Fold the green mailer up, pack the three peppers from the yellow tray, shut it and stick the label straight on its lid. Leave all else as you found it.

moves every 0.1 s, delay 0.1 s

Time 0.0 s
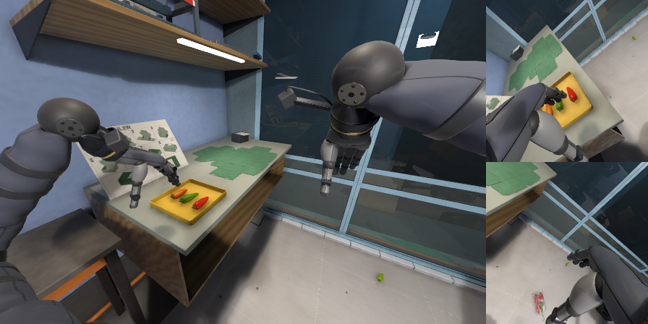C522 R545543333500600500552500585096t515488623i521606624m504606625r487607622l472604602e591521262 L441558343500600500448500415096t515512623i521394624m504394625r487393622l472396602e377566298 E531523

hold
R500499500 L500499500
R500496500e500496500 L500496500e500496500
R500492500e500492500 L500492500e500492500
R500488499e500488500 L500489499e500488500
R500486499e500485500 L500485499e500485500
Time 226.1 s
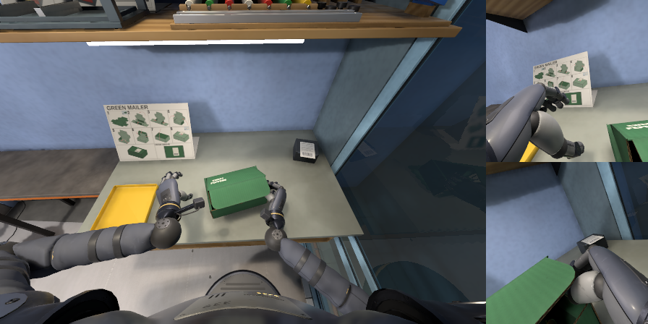C550 R521646344455533583579471554000t521541624i521554627m504548623r488546620l473548608e580630236 L443629334505581558549549428073t515497624i521409626m504409625r487408622l473408608e376594266 E500550

Rt497524489 L512477509489506512500
L519473509490509508500
L528469508491512501500t500499500m500501500r500501500l499500500e509490527
L535471508491512497500t500498500r500504500e513491530
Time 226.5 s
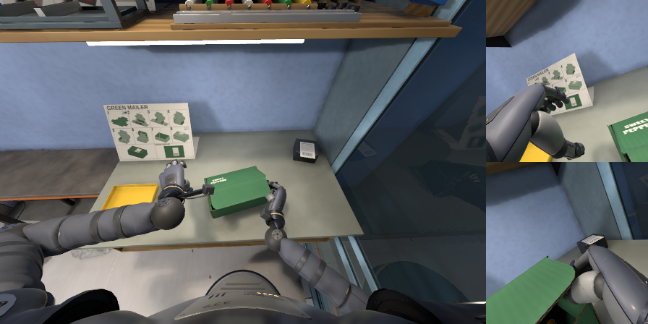C550 R521646344455533583579471554000t521540624i521554627m504548623r488546620l473548608e580630236 L447621336498588547536544418075t515498624i521409626m504408625r487407621l473409608e379593274 E500550

L540476508490511495500t500490500i500504500m500503500l499500500e521496532
L545485509489510497500t500497500i500503500m500503500e531502536
L548494509487508500500t500492500i500504500m500503500e541504539
L550500509485507502500t500503500i500500499m500501500e548504539
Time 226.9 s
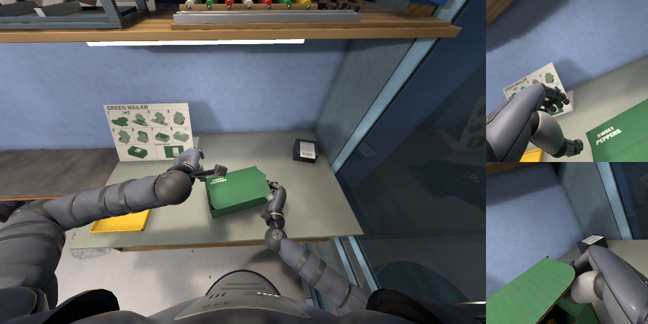C550 R521646344455533583579471554000t521541624i521554627m504548623r488546620l473548608e580630236 L465611339509594533523530407066t515492624i521412626m504411625r487411621l473412609e388591288 E500550

Rt496523489 L550503509485506503500t500503500e551502535
L550505509485505504500i500499500e552500531
L550506510485505504500e553497527
L550506510485506504500
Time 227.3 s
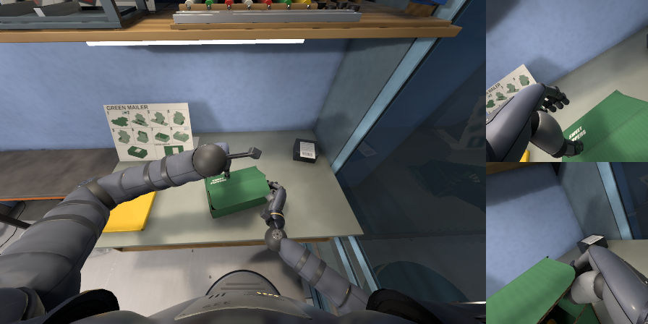C550 R521646344455533583579471554000t521540624i521554627m504548623r488546620l473548608e580630236 L486612342506599510513509401067t515494624i521412625m504412625r487411621l473412609e409592303 E500550

L549506509485506504500e549486521
L537504507490504502500e534482516
L516502503496502501500e514489508
hold
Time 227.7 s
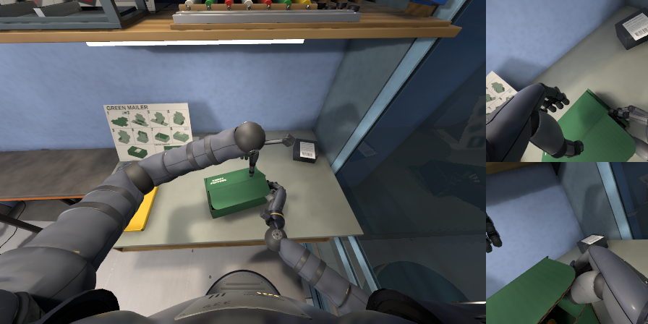C550 R521646343455533583579472554000t521540624i521554627m504548623r488546620l473548608e579630236 L506615345500599488505488401068t515494624i521412625m504412625r487411621l473412609e430586312 E500550

hold
hold
hold
L501510495502493500500t500499500i500501500m500501500r500501500e501500500
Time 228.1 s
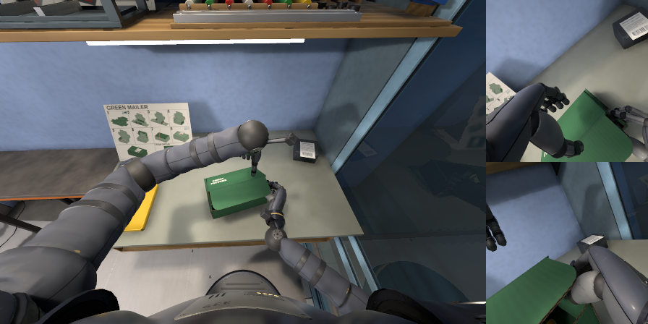C550 R521646344455534583579471554000t520540624i521554627m504548623r488546620l473548608e580630236 L506614345500599488505488401068t515494624i521412625m504412625r487411621l473412609e430586312 E500550

L500520489504486500500e503501500
L499524486505483501500e505502500
L499524486504485501500r500501500l500499500e506501500
Rt495523490i499481492 L500524491501491500500t500494500i500503500m500501500e503499501
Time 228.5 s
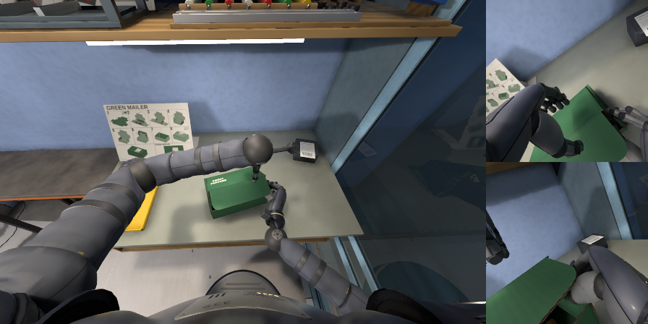C550 R521646344455534583579472554000t520540624i521554627m504548623r488546620l473548608e580630236 L506623340501600494524494403066t515494624i521413625m504412625r487412621l473412609e432586312 E500550

L500522497497497499500t500499500i500501500m499500500e499497501
Ri500479491 L499514500m500501500e498497501
Ri501478490
hold
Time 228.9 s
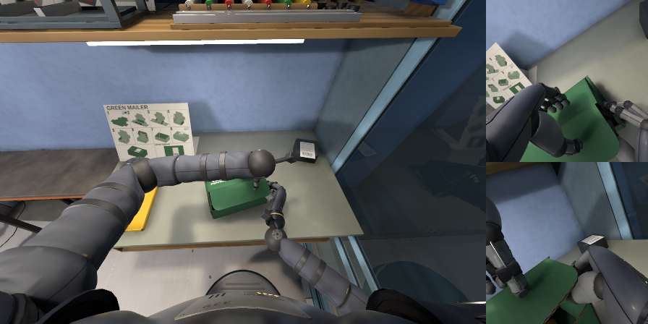C550 R521646344455533583579471554000t519540624i518554626m504549624r488546620l473548608e580630236 L506630339502600492529492405063t515492624i521414625m504413625r487413621l473411609e431586313 E500550

Ri499480491
Rt495524489i497484493 L500500500499500500500t500499500r500502500l500502500
L500502499496500499500t500494500i500503500m500502500
Ri498482492m500497498 L500504499494500498500t500499500i500501500m499500500
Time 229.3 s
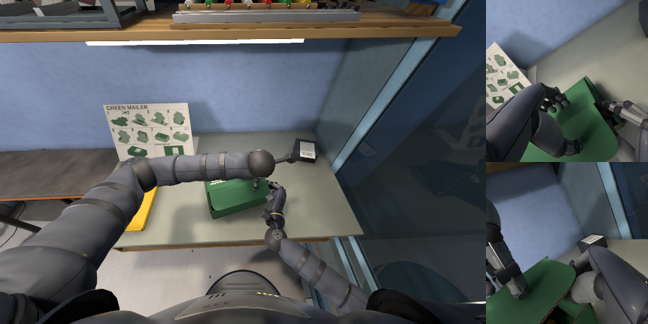C550 R521646344455534583579472555000t520540624i519553626m504548623r488546620l473548608e580630236 L506630339503600491529491405063t515492624i521414625m504414625r488414621l473412609e431586313 E500550

R501500500500502500500i502478490 L500504501495502498500t500494500i500504500m500502500
R501501500500505500500 L500502503498505499500t500502500i500499500m500501500
R500500500500507500500i498482492m501497498 L499501504500507500500i500499500
R500500499500507500500 L499500504500507500500t500503500
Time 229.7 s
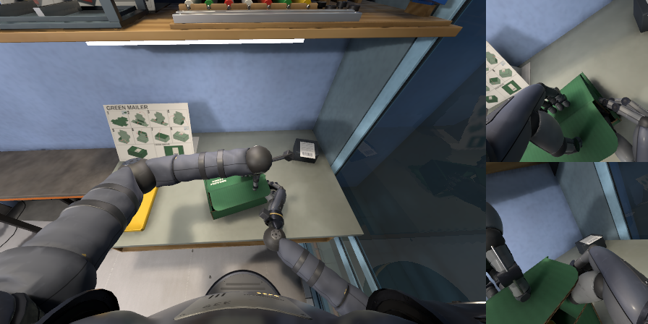C550 R521646344459534585581472551000t520540624i521553626m503548623r488546620l473548608e576631235 L506631339504599485524485404059t515490625i521416625m504415625r488414621l473413609e429586312 E500550

R499499499500506500500t494523489i497485494 L499500504500507500500
R499499500500506500500t491525488i494492497 L499500504500506500500
R499499500500507500500i494491496 L499500503500506500500
R499499500500507500500t492523490i496485494 L499500504501507500500t499498500
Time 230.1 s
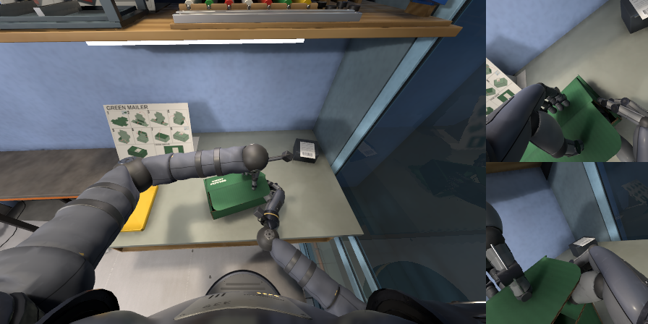C550 R521646344467534588586472543000t522541624i524554627m504549623r488546620l472548609e570633235 L505631341502599485514484402063t516493624i521415625m504415625r488414621l473413609e427585312 E500550

R499500500500507500500t493522490i497482493m501495498 L499501504501507500500
R499500500500506500500 L499501504500506500500t498497500
R499500500500504500500i495486494 L499501503500504500500
Rt492525489i493492497 Lt498495500
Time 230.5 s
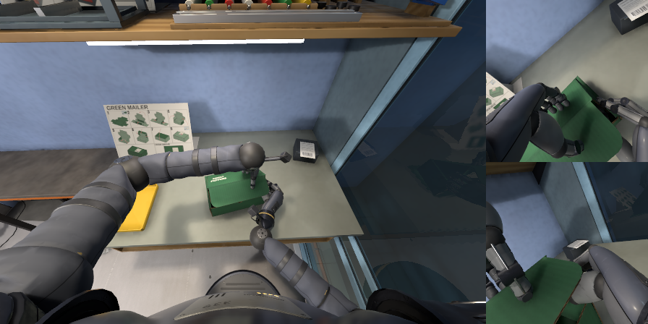C550 R521646344476534591590472534000t523539624i528552626m505547623r488546620l472549609e565634235 L505631342501599485505484401064t515494624i521415625m504415625r488414621l473413609e426584312 E500550

Ri494491496
Rt494523490i496484494m500494497 L500500500t498495500
Rt494522490i497482492m500493496 L500500500500499500500t498495500
R501500500500500500500 L500500497500495500500
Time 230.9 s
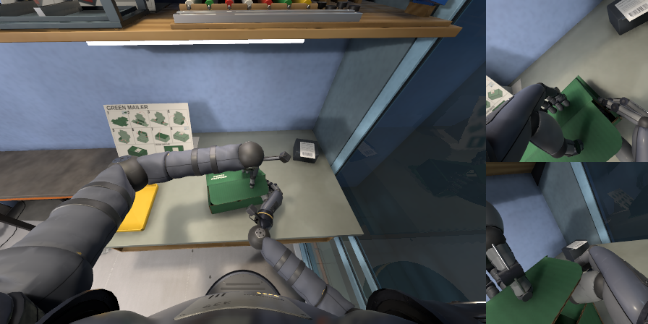C550 R521646344476534591590472534000t521541624i521554627m505549623r488546620l472549609e565634235 L505631342501599485505485401062t515493624i521415625m504415625r488414621l473413609e426584313 E500550

L500500494500491500500t499495500
Ri496486494m500495497 L500499492499489500500
R500499499i495487495m500496498 L500499492499489500500e507501501
L501500494t501501500
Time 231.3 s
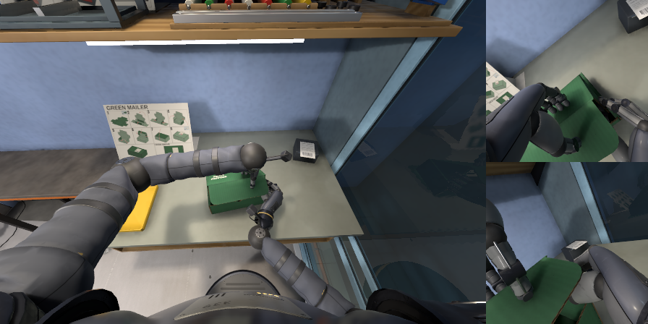C550 R521646344476534591590472534000t522540624i524553626m504548623r488546620l472548609e565634235 L505631340503599484518484403058t514488624i521415625m504414625r488414621l473413609e428585312 E500550

Ri496485494 Lt501503500
Ri497483493
hold
Rt496523490i500481491l500499500 Lm500503500
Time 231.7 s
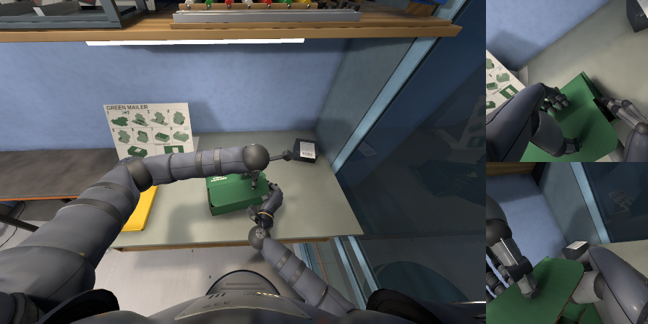C550 R521646344476533591590472534000t519540624i518553626m504549623r488546620l472549609e565634235 L505631339504599484521484404061t515490624i521415625m504414625r488414621l473413609e428585313 E500550

Ri502479490m500494497 Lt500501500
Rt498517493i502483493m500496498l499500500
Rt499506498i499494498m500499499l500500499
Rt499500500i498501500m500501500r500501500l500501500
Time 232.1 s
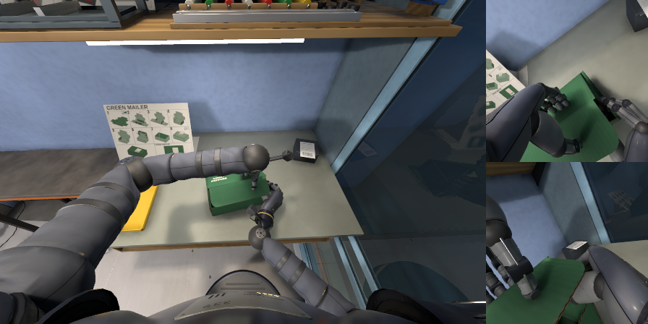C550 R521646344476534591590472534000t519540624i518552626m504549623r488546620l471549609e565634235 L505631339504599484521484404061t515491624i521415625m504415626r488414621l473413609e428585313 E500550

Rt499498500i499502500m500502500r500503500l500502500 Lm500502499
Rt499497500i498503500m500504500r500504500l500503500
Rt499496500i499504500m500505500r500505500l500504500
Rt498488499i500516500m500513501r500516501l499514500
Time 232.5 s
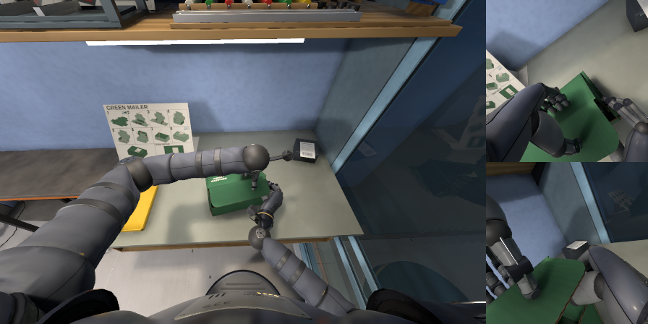C550 R521646344476534591590472534004t519536624i516556626m504553623r488550620l471552609e565634235 L505631339504599484521484404060t515491624i521415625m504416625r488414621l473413609e428585312 E500550

Rt497490500i502514501m500512502l500516500
Ri502509499m500510501r499512501 L500500500500499500500
Ri503501499r499506501l501507500 Lm500501501
Ri503499499l501503500
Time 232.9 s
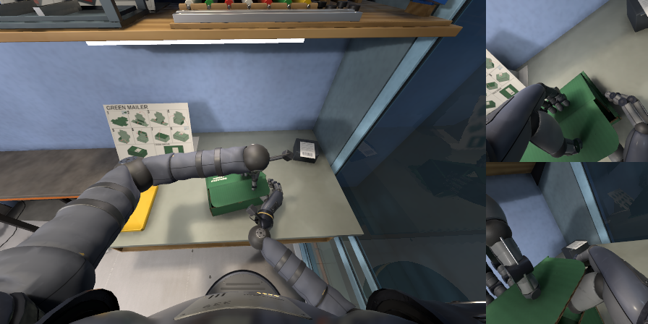C550 R521646344476534591590472534026t516526624i518568625m504566625r488566621l472568609e565634235 L505631339504599484522484404060t515491624i521415625m504416625r488414621l473413609e428585312 E500550

R500500500t499500500 Lm500500501
R500500499r500501500
R502499495
R503498489e508498494 Lm500499500
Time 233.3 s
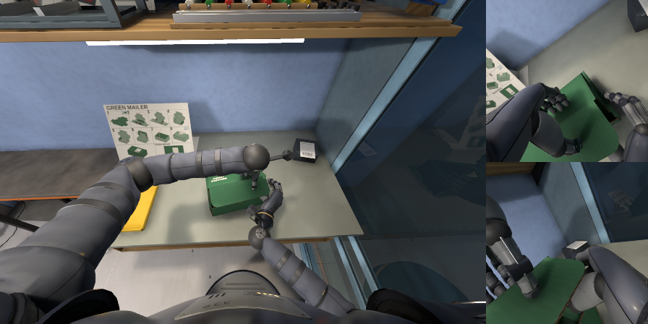C550 R521646343476534591590472534026t515526624i521568625m504567625r487568622l472570609e566634234 L505631339504599484522484404060t515491624i521415625m504416625r488414621l473413609e429585312 E500550

R505499482
R506500477
R506501477
R508502481t500503500i500497500m500498500r500497500l500497500
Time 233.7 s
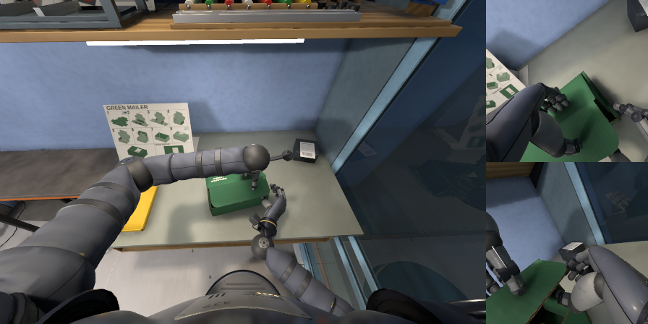C550 R524646334476534591590472534026t515526624i521568625m504567625r487568622l472570609e570632228 L505631339504599484522484404061t515491624i521415625m504415625r488414621l473413609e428585313 E500550

R523503495t501508498i500497499m501499500
R538504510500499499500t500503500i500497500m500498500r500497500
R539502521499496495500t500503500i500496500m500496500r500494500l500495500
R530500527499493490500
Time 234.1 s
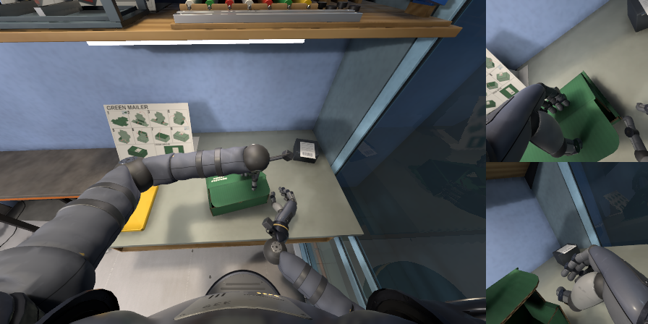C550 R535647335475534591589471535019t515531624i521564625m504565625r487565622l472567609e578630226 L505631339504599484522484404061t515491624i521415625m504415625r488414621l473413609e429585313 E500550

R516499527498492487500t500503500i500496500m500496500r500494500l500496500e524492522
R504498525498491485500t500503500i500496500m500496500r500494500l500496500
R497497524498490485500t500503500i500496500m500496500r500494500l500496500
R494497523497489485500t499503500i500495500m500496500r500494500l500496500
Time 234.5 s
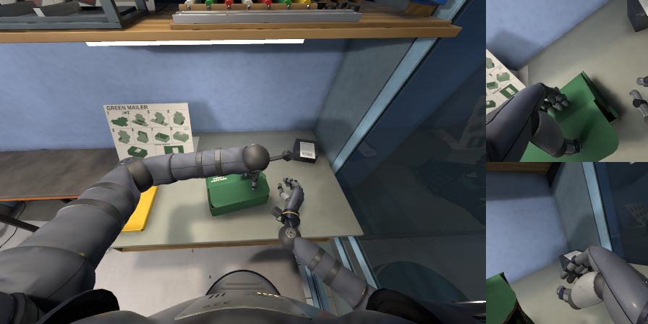C550 R540647347471543586574454548009t516534624i521559625m504559625r487556622l472560609e589627237 L505631339504599484522484404061t515491624i521415625m504415625r488414621l473413609e429585312 E500550

R493496522497490485500t499504500i500495500m500496500r500495500l500496500
R492496522498490485500i500495500m500496500l500496500
R492497523498489485500t500504500i500495500m500496500l500496500
R492497523497489485500t500504500m500495500l500496500
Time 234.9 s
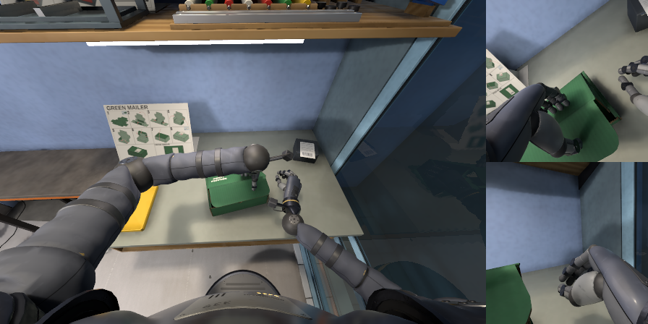C550 R537646356469552580557442559001t515538624i521553626m504554625r487551622l472556609e591625244 L505631339504599484522484404061t515491624i521415625m504415625r488414621l473413609e428585312 E500550

R492496522497490486500t500504500
R492497522498490486500t500501500i500498500m501500500l500499500e509490527
R492498522498488486500t501510497i500493498m500498499
R492499523498487487500t503520492i499488495m500495498
